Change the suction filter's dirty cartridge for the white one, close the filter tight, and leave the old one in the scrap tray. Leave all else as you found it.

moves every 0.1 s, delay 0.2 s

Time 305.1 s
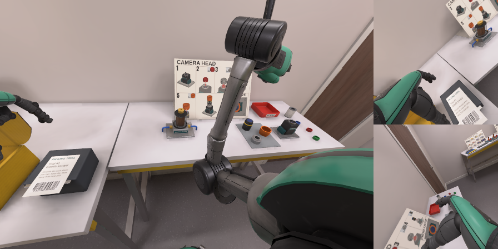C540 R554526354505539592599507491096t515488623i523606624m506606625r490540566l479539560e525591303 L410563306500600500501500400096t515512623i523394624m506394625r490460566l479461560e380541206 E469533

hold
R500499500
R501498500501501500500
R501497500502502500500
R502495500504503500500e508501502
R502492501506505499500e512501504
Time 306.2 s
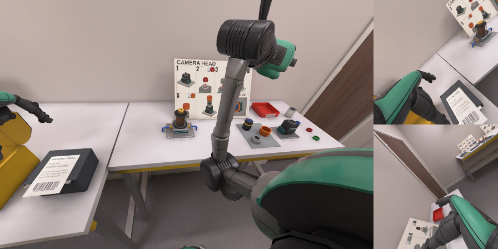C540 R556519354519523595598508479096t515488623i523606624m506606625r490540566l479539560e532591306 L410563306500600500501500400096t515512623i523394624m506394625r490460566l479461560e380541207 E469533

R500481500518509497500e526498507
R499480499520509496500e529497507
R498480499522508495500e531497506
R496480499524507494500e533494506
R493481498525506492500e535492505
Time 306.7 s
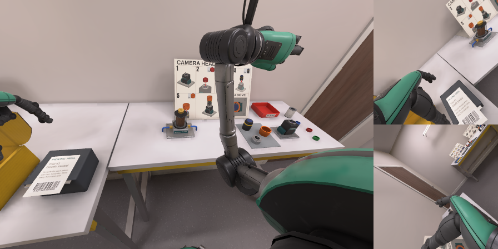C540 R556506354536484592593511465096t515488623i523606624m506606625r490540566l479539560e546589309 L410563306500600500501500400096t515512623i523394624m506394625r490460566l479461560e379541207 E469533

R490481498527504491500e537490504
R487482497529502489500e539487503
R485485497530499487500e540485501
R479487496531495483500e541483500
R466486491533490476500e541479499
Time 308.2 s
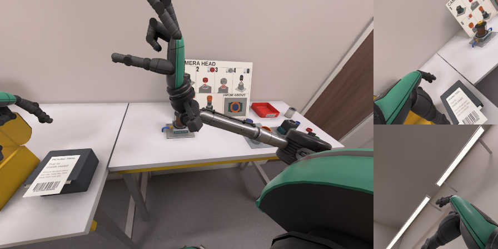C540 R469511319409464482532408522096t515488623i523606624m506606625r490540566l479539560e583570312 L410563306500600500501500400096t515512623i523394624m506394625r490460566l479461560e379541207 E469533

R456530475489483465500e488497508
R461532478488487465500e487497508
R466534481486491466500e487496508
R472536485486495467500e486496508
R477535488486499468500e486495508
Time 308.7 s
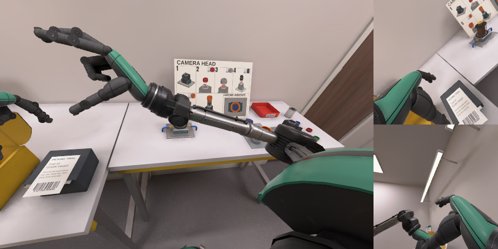C540 R446530307411514457466417544096t515488623i523606624m506606625r490540566l479539560e576569316 L410563306500600500501500400096t515512623i523394624m506394625r490460566l479461560e379541207 E469533

R482535491487503469500e485495508
R486533497487507471500e485495508
R491532501488510473500e485494508
R496529504489513475500e486493508
R500526507490516477500e486493507
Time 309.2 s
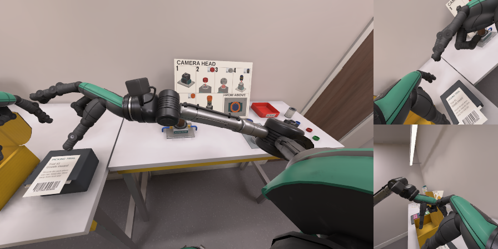C540 R437551305424547454436460565096t515488623i523606624m506606625r490540566l479539560e569566320 L410563306500600500501500400096t515512623i523394624m506394625r490460566l479461560e379541207 E469533

R503523510491518480500e486492506
R505520512493519482500e487492506
R508518514494520484500e487492506
R510513515495521487500e488493505
R512510515497521489500e489493505
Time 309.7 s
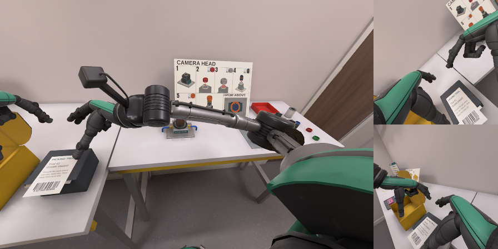C540 R439564311431565469454493588096t515488623i523606624m506606625r490540566l479539560e563563323 L410563306500600500501500400096t515512623i523394624m506394625r490460566l479461560e379541207 E469533

R514507514498521491500e489492504
R514505513498520492500e490493504
R514502513499519494500e490493503
R514501512500518495500e491494503
R514499511501516497500e492495502
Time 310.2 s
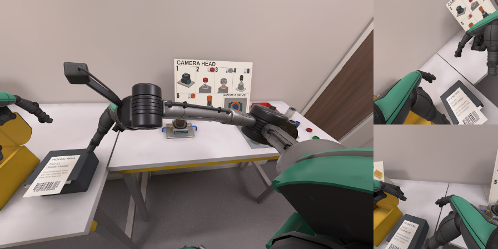C540 R447568320434574491490503599096t515488623i523606624m506606625r490540566l479539560e558559325 L410563306500600500501500400096t515512623i523394624m506394625r490460566l479461560e379541207 E469533

R513498510501515498500e493495502
R512497508501513498500e493495502
R510497506502511498500e494495502
R508497505502509499500
R507497504501507499500
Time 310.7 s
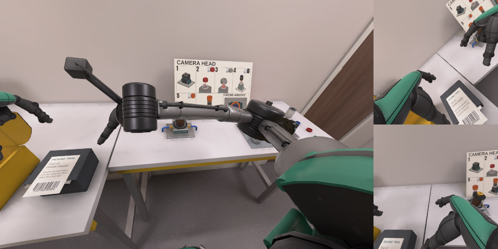C540 R454567325436576510516501599096t515488623i523606624m506606625r490540566l479539560e555556326 L410563306500600500501500400096t515512623i523394624m506394625r490460566l479461560e379541207 E469533

R506498503500506500500
R503499502500504500500
R501500500
hold
hold
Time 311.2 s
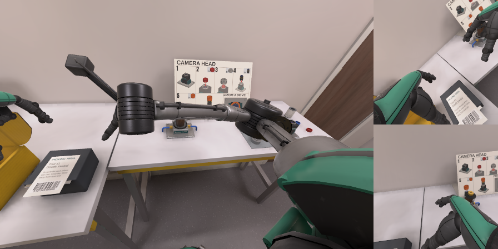C540 R456566327438577516525500597096t515488623i523606624m506606625r490540566l479539560e553556327 L410563306500600500501500400096t515512623i523394624m506394625r490460566l479461560e380541207 E469533

hold
E512501
E538502
E570504
E594506
E599506
E582505
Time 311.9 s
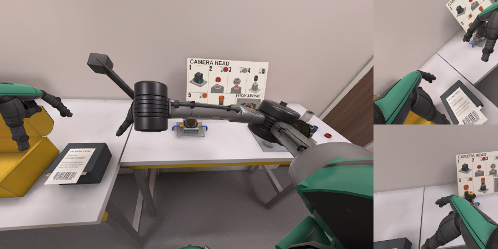C541 R474566333441577526541500591096t515488623i523606624m506606625r490540566l479539560e569556316 L425563320500600500483500401096t515512623i523394624m506394625r490460566l479461560e377541228 E479533

E551503
hold
hold
hold
hold
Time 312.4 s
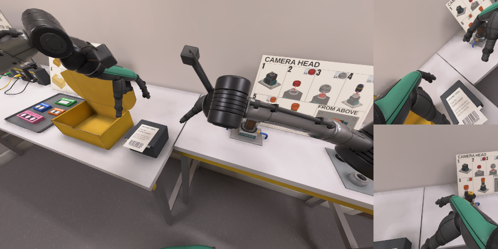C543 R509565335453577544569500572096t515488623i523606624m506606625r490540566l479539560e593555288 L458562340500600500452500412096t515512623i523394624m506394625r490460566l479461560e383540268 E498534

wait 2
B500498498
B503491490
B506479478
B510466464
B512455451
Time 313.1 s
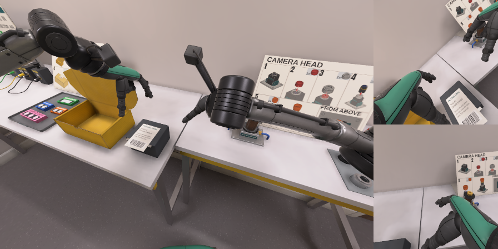C543 R510565335454577545570500572096t515488623i523606624m506606625r490540566l479539560e598555287 L459562340501600500451501413096t515512623i523394624m506394625r490460566l479461560e387540271 E498534

B514446442
B515441437
B516439435
B515441436
B514446442
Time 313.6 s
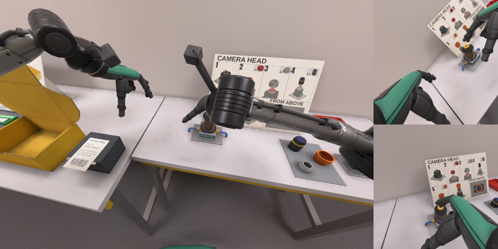C543 R509565335454577544570501572096t515488623i523606624m506606625r490540566l479539560e599555286 L459562340500600500451500413096t515512623i523394624m506394625r490460566l479461560e388540272 E498534

B512454450
B509464462
B506477476
B503491490
hold
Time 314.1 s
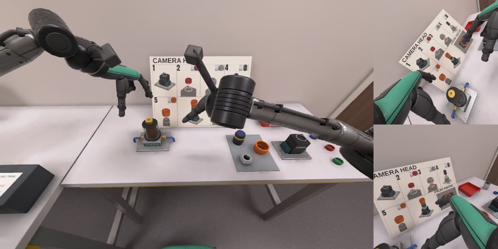C543 R509565335453576544569501572096t515488623i523606624m506606625r490540566l479539560e594555286 L459562340500600500451500413096t515512623i523394624m506394625r490460566l479461560e383540269 E498534

hold
hold
hold
hold
hold
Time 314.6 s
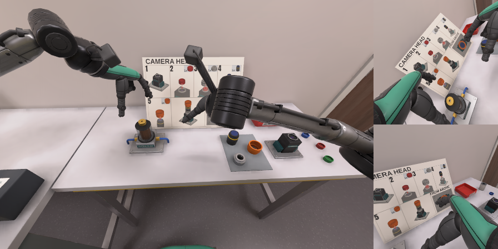C543 R509565335454577544570500572096t515488623i523606624m506606625r490540566l479539560e594555287 L459562340500600500451500413096t515512623i523394624m506394625r490460566l479461560e383540268 E498534

hold
R498505498t500503501i500494501m500497500 L499502500500506500500t500497501i500506501m500503500
R498510498500499500500t500505501i500492501m500495500 L500505500500514500500t500491501i500512501m500509500
R499513498i500493501m500495500 L500506500500523500500t500488501i500514501m500512500
R500511499t500505501m500495500 L500506499500529500500t500488500i501512500m500512500
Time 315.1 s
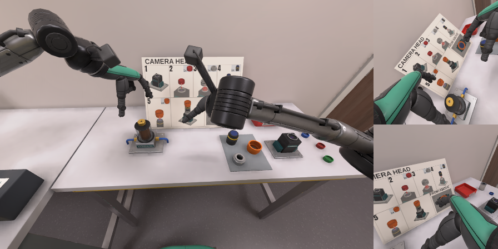C543 R509566335454577544569500572096t515489623i523601625m506605625r490540566l479539560e594556287 L459563340500600500446500416096t515511624i523399625m506396625r490460566l479461560e383541268 E498534

R500507499t500505500m500495500 L500506499500533500500t500489500i501511500m500512500
R500503500t500507501i500498500m500497500 L499506499500535500500t500488500i500511500m500512500
Rt500525501i500488501m500489500r500501498l500500498 L500506499500536500500t500486500i500511500m500512500
Rt500506501i500498500m500496500r500500499l500500499 L500506500501537500500t500488500i500506500m500512500
Rt500494499i501503499m500501500r500500501 L500506500501537500500t500491500i500505500m500505500e516503518
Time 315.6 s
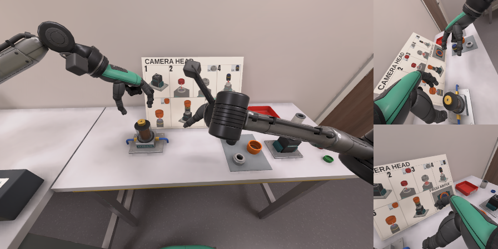C543 R509570335453577544569500573082t515499625i523595626m506597625r490540566l479539560e594558286 L459566339500600499409500458058t515491624i524419626m506416625r490460566l479461560e386545272 E498534

Rr500500501l500500501 L500506499500536500500t500498500i500504500m500505500e519501520
L500506499500536500500t500498500e522501522
Ri500501500 L500507499500536500500t501489498i499507499m500507498r500500499l500500499e524501522
L500506499500536501500t500499500i500500499m500501500r500499500e526499522
Rt500499500 L500505500500537501500i500499500e528496521
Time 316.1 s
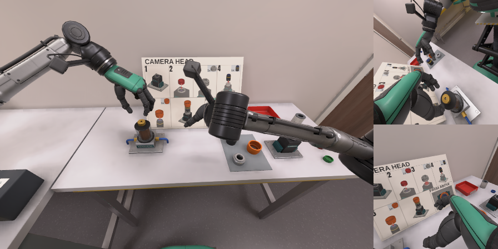C543 R509571335453577544569500572083t515498625i524596625m506596625r490540566l478539559e594558286 L459570339501600500403501524039t515481624i524427626m506426625r490460566l479461560e396546282 E498534

L500506499500537501500e527492519
L501507499501536500500t500502500l500500501e524485517
L500506499501536500500r500501500e521478513
L500506499500535501500e521472511
L500505499500527501500e516475507
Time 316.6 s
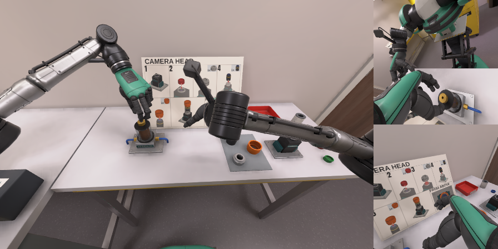C543 R509570335453577544569500572084t515497625i524596625m506596625r490540566l478539560e594558286 L459573339501600500439501579038t515480624i524427625m506427625r490459566l478461560e409540291 E498534

L500505500500517500500e510483503
L500506500500512500500e507488501
L500506500501510500500e506492502
L500506500501506500500e503495501
L500506499e500496500
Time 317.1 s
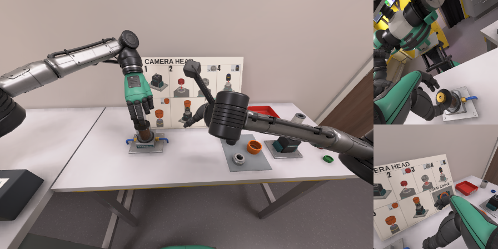C543 R509571335453577544569500573084t515497625i524596625m506596625r490540566l478539560e594558286 L459576339500600499474501597038t515480624i524427625m506427625r490460566l478461560e415531293 E498534

L500508499
L500509500
L500509500
L500509500
L500509500
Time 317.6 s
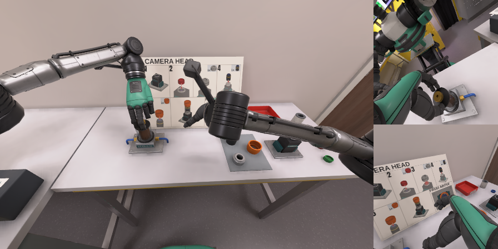C543 R509570335453577544569500572084t515497625i524596625m506596625r490540566l478539560e594558286 L459580339500600500477500597038t515480624i524427625m506427625r490460566l478461560e415532293 E498534

L500511500500500501500i500499500
L500511501i500498501m501498501
Lt500499500i500497501
Lm501496501
Li500496502m501496502
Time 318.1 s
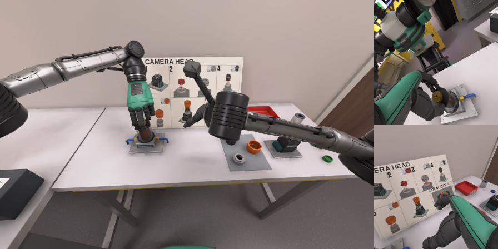C543 R509571335453577544569500573084t515497625i524596625m506596625r490540566l478539560e594558287 L459581339500600499478501598036t515480624i524429624m506429624r490460566l478461560e416532294 E498534

hold
Li500495502m500496502
R500500502 Lm500495502
R500500503 Lt499499500i500494501
hold
Lm500495502
Li501493502m500495502
hold
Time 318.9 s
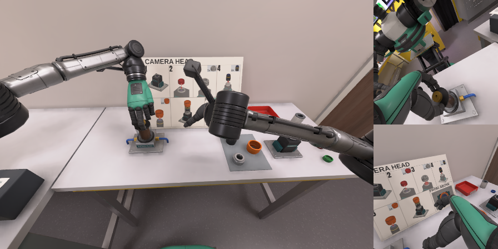C543 R509570335453577544569500572084t515497625i524596625m506596625r490540566l478539560e594558286 L458581339500600499478501598036t514480624i523429626m506428625r490460566l478461560e416532294 E498534

L499506501i501502501m500503501
L498498501i500505500m500504500
L497494500i500506500m500505500
Lt501500500i500507499m500506499
Li500506500m500505500
L501499500i500505500m500505500
Li500505500m500505500
Li500506500m500500499
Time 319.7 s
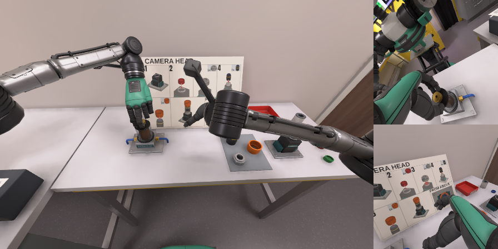C543 R509570335453577544569500573084t515497625i524596625m506596625r490540566l478539560e594558286 L458579338500600500478500597028t515479624i524437625m506435625r490460566l478461560e415531293 E498534

Lt500495500i500502499m500503499l501500499
Lt501487498i499506498m499506498r500499498l501500498
L500500500500488500500t501480495i498509496m499510496r500500497l501500497
L500500501500466500500t501482495i498510496m499510496r500500497e477500489
L499500501500450499500t501484495i498512496m500512495r500500497l501500497
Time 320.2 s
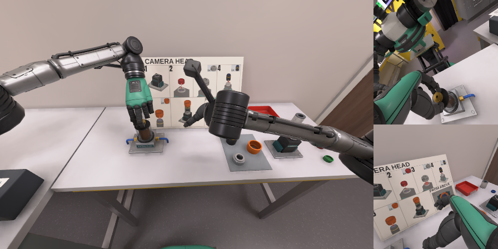C543 R509570335453577544569500573084t515497625i524596625m506596625r490540566l478539560e594558286 L458579338500600500476500597018t516472623i524441625m506437625r490460565l479461559e414532293 E498534

L499499501500445499500r500500497e458500475
L499499502500444499500m500513495r500500497l500500498
R500500501 L498499502500443499500r500500497l500500498e458498465
L498499502500455499500l500500498
L498499502500477499500r500499497l500499498
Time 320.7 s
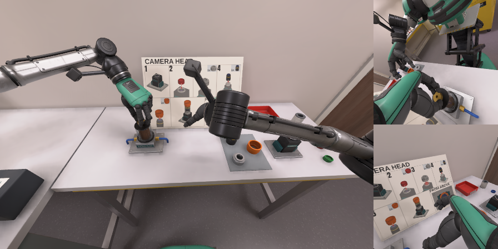C543 R509570335453577544569500573084t515497625i524596625m506596625r490540566l478539560e594558286 L458579338499600500409500542015t516470623i525442625m507437625r491460560l479461555e393531280 E498534

hold
hold
Lr499499499l500499499
L497499502501487500500
L497499502500466500500e482493477
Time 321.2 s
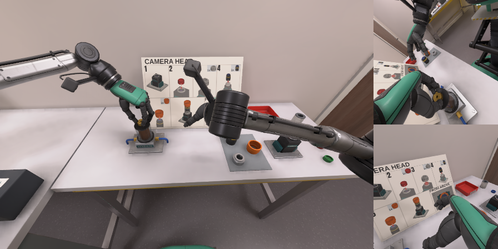C543 R509570335453577544569500573084t515497625i524596625m506596625r490540566l478539560e594558286 L458579338500600499401500513015t516470623i525442625m507437625r491459557l479460552e389531276 E498534

L497499502500453500500t502485496r500498499l500499499
L496499502501450500500
L496499502501451500500
L496499501500454499500e494487484
L496499501500455499500
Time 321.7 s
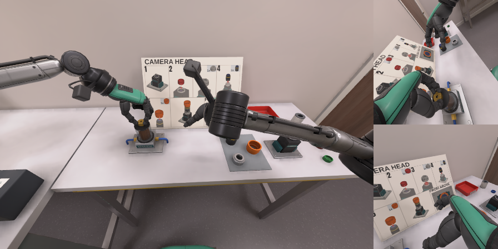C543 R509570335453577544569500573084t515497625i524596625m506596625r490540566l478539560e594558286 L458579338500600500414500449015t517469623i525441626m507437626r490457556l478458551e381528264 E498534

L496499500500455500500
L497500500500453501500e507497511
L497500500500451501500
L496500500500447500500
L497500499500445501500e532484533
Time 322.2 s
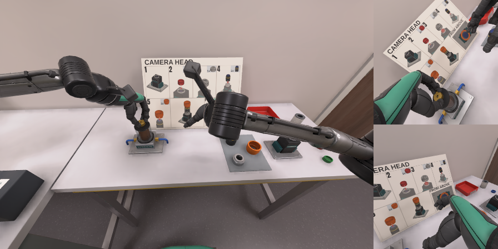C543 R509571335453577544569501572084t515497625i524596625m506596625r490540566l478539560e594558286 L459579338501600500480500402015t518470624i525441626m507437625r490457556l478458551e384523267 E498534

L497500499499445501500t498485495
L497500499499445501500e542484533
L497500498499444501500
L498500497499444501500e546486526
L498501497499445501500t498483494m499510496e546483520
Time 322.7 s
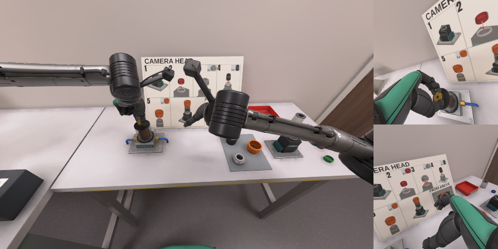C543 R509570335453577544569500572084t515497625i524596625m506596625r490540566l478539560e594558286 L458579339501600500570499429016t518471624i525442625m507439625r490457556l478458551e402516283 E498534

L499501497499445501500e547477513
L499500497498445501500e543486512
L500500498498449501500e534494509
L500500498499459500500e523498506
L500500498500466500500e516500504
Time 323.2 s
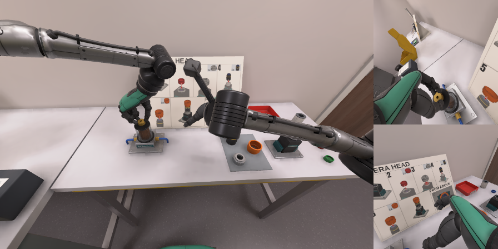C543 R509570335453577544569500572084t515497625i524596625m506596625r490540566l478539560e594558286 L458579339500600500596500529015t517472623i525443625m507439625r490457556l478458551e424509290 E498534

L501501497499470500500e522490500
L501501498499480500500i498508497e523485497
L501500499500492500500
L501500499500498500500
hold
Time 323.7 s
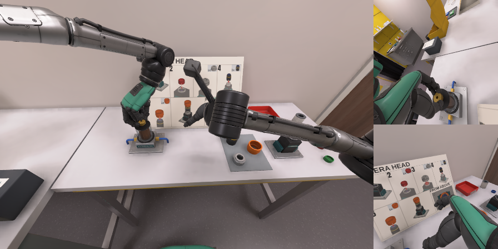C543 R509570335453577544569500572084t515497625i524596625m506596625r490540566l478539560e594558286 L458579339500600500575500566015t516472623i524443625m507439625r490457556l478458551e433504290 E498534

Lt500484496i498507498m499508497
L501500499t500493499i499503499m500503499
Lt500501500i500499500m501500500
Lm500499500
Lt500502500i500499500m500499500
Lt500502500i500498500m500498500
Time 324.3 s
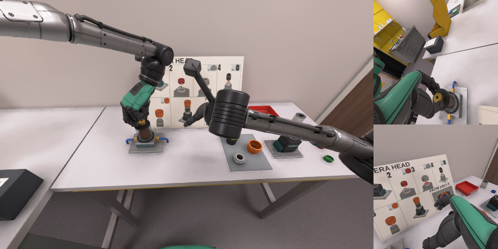C543 R509570335453577544569500573084t515497625i524596625m506596625r490540566l478539560e594558286 L458578338500600500575500567019t516474624i525441625m507438626r490457556l478458551e433504290 E498534

Lt500504500i500495500m500495500
Lt499505500i500488499m500493499r500501502l500501501
Lt499502501i499491500m499495500r500502506l501502505
Lt499499500r500501504l500502504
L500499500500502500500r500503504l501501506
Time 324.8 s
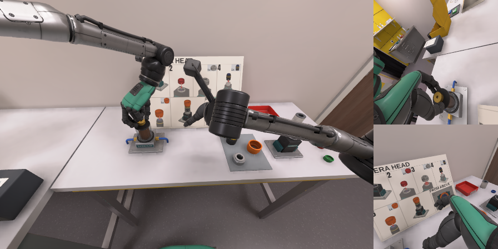C543 R509570335453577544569500573084t515497625i524596625m506596625r490540566l478539560e594558286 L458579338500600500575500567033t516478624i524430625m507431625r490459560l478460554e433504290 E498534

L500499500500519500500t500498500r500502504l500501504
L500500500500541500500l501501504e487491493
L500499499501553500500
L500499499501556500500r500499501
L500499499500557500500r500499501
